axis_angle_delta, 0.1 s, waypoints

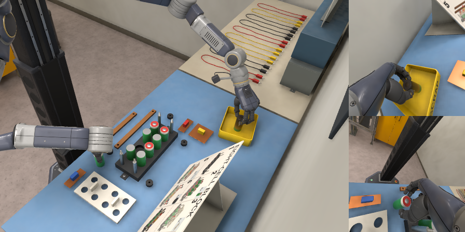R 326 -157 66, 0 0 -100, -81 59 0, 42, tips 15 18 124, 24 75 125, 6 75 126, -10 40 67, -22 39 59. L 662 288 70, 2 3 -100, -88 47 -1, 24, tips 15 -28 124, 25 -66 125, 6 -67 126, -10 -43 56, -22 -41 51. Base. Camera 830 -519 889, -34 59 -73, 83 55 5

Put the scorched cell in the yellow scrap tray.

right position: 0.0 0.0 0.1; rotation: 0.30 0.37 -0.88 0.5; gripper: 3.0; thumb: 0.0 0.6 0.0; index: 0.0 -0.6 0.0; middle: 0.0 -0.8 0.0; ring: 0.0 0.0 0.0; little: 0.1 0.0 -0.1
left position: 0.0 0.0 -0.1; rotation: 0.30 0.94 -0.16 0.1; gripper: 2.7; thumb: 0.0 0.2 0.0; index: 0.0 -0.2 0.0; middle: 0.0 -0.2 0.0; ring: 0.0 0.0 0.0; little: 0.0 0.0 0.0
base: 0.0 -0.1 0.0
